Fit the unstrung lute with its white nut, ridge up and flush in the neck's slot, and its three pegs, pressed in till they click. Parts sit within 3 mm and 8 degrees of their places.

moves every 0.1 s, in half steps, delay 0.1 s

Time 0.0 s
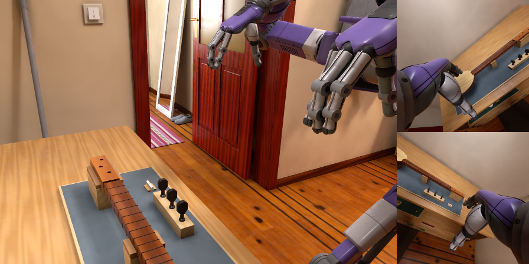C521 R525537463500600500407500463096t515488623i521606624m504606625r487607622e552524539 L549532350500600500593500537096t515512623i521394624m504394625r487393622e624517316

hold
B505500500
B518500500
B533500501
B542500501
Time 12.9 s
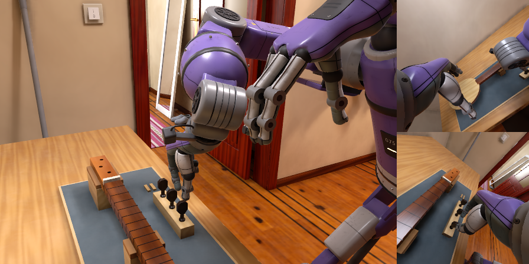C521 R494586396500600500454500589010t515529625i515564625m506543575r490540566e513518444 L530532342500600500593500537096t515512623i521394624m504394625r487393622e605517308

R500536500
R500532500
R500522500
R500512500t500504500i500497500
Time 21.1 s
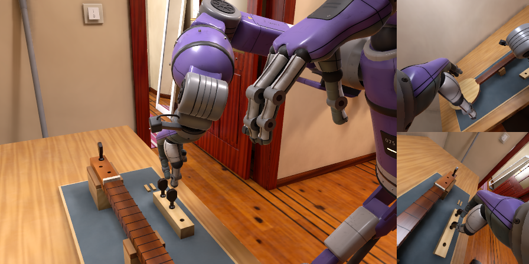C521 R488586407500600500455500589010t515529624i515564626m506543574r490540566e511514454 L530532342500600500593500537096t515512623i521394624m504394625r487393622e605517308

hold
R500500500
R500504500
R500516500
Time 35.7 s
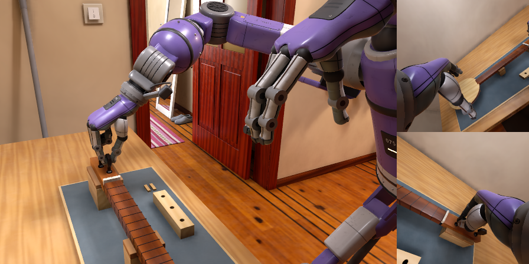C521 R453582421495600497410494457000t515538624i517555626m507545563r489543555e512516497 L530532342500600500593500537096t515512623i521394624m504394625r487393622e605517308

R500498500t500499500i499501500
R500482500t500498499i500501499
R500466500t500501500i500499500
R503446503t500495500i499505499m500500501r500499501e509472505
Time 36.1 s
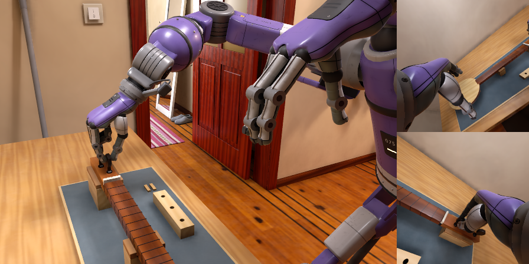C521 R453580421495600498410495457001t514535624i516557626m507545563r489543555e512515497 L530532342500600500593500537096t515512623i521394624m504394625r487393622e605517308

R510434504t501490500i499512499m500498504r500499505e514468514
R525426513t501484500i499516499m500499503r501498508e518476527
R539424521t500483500i499517500m500499507r501498507e520486539
R541426522t500489501m499500506r500499505e520490539
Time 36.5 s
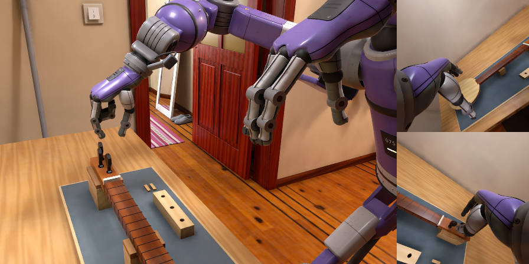C521 R457565423495600497410494457018t515524624i515571625m507544566r490541562e515510500 L530532342500600500593500537096t515512623i521394624m504394625r487393622e605517308

R536440520m499500506e515498531
R522458512m500500504r500500502e510498520
R511474506m500500502e506496508
R505486502
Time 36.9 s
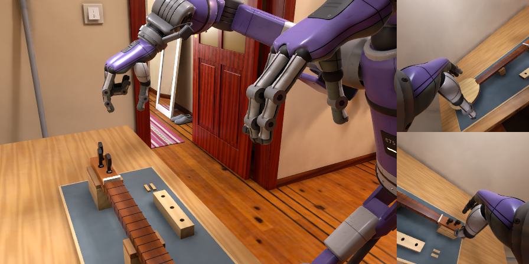C521 R463553426495600497410494457030t515515625i515578625m506543574r490540565e518509507 L530532342500600500593500537096t515512623i521394624m504394625r487393622e605517308

R503494501
hold
hold
hold
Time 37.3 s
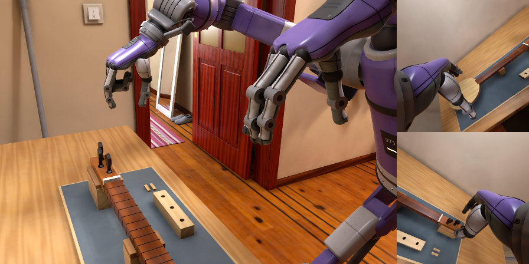C521 R464552426495600498410495457030t515515625i515578625m506543574r490540566e519508508 L530532342500600500593500537096t515512623i521394624m504394625r487393622e605517308

hold
hold
hold
hold
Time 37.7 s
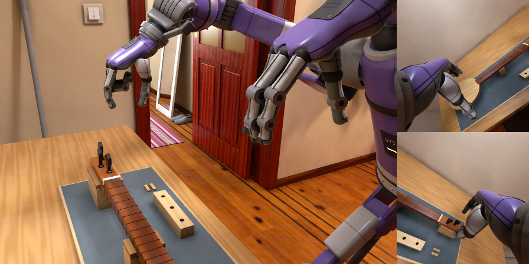C521 R464552426495600498410495457030t515515625i515578625m506543574r490540566e519508508 L530532342500600500593500537096t515512623i521394624m504394625r487393622e605517308

hold
hold
hold
hold
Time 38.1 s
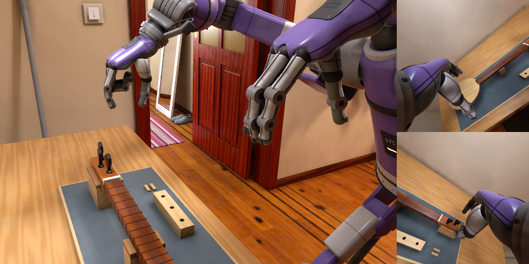C521 R464552426495600498410495457030t515515625i515578625m506543574r490540566e519508508 L530532342500600500593500537096t515512623i521394624m504394625r487393622e605517308

done
